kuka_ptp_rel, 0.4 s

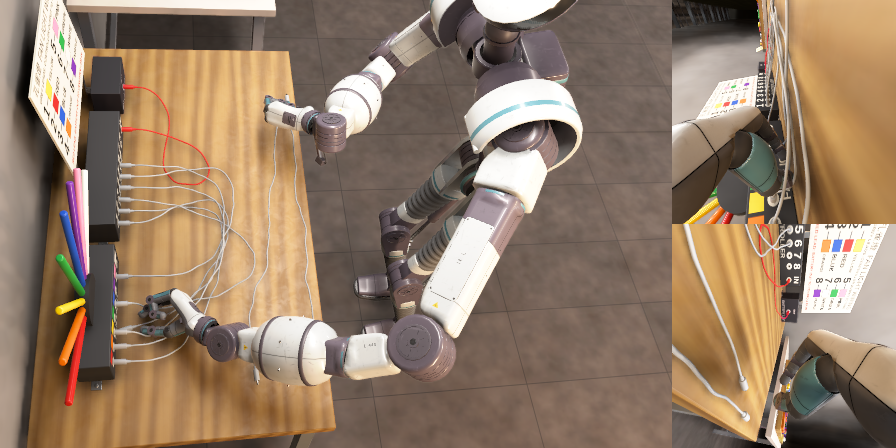R joints 21 31 -47 126 -48 -115 16, 463 -272 87, -5 -87 -50, 99 -12 11, 6, tips 21 39 153, 24 77 155, 9 54 93. L joints 67 55 -85 76 22 15 -17, 832 343 18, 86 3 -50, -10 99 -12, 8, tips 21 -38 153, 23 -78 155, 9 -54 93. Torso joints 540. Base. Camera 693 1027 1608, -19 -50 -85, -98 13 15

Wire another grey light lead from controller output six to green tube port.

R: GRIP(5.3)
L: PTP_REL {A1 2.05, A2 -1.55, A3 -2.18, A4 -3.79, A5 -0.89, A6 2.07, A7 2.20}
L: GRIP(9.0)
L: SET_thumb({thumb_x 1.0, thumb_y 0.7, thumb_z -0.3})
